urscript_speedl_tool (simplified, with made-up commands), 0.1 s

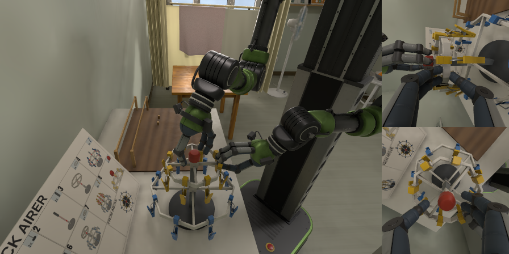R 20 404 432, 0 100 0, 70 0 71, 60, tips 0 -39 145, 12 38 146, -12 37 147. L 103 441 441, -96 25 -10, 25 97 2, 9, tips 0 14 144, 12 -12 146, -12 -12 146. Base. Camera 662, 2 58 81, 100 -3 0

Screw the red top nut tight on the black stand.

right: speedl(in_tool([0.000, 0.000, 0.000, 0.00, 0.00, 0.00]), a=5)
right: rq_move(134)
right: set_thumb([0.000, 0.000, 0.000])
right: set_index([0.000, 0.000, 0.000])
right: set_middle([0.000, 0.000, 0.000])
left: speedl(in_tool([0.000, 0.000, 0.000, 0.00, 0.00, 0.00]), a=5)
left: rq_move(255)
left: set_thumb([0.000, 0.000, 0.000])
left: set_index([0.000, 0.000, 0.000])
left: set_middle([0.000, 0.000, 0.000])
set_base([0.000, 0.000, 0.00])
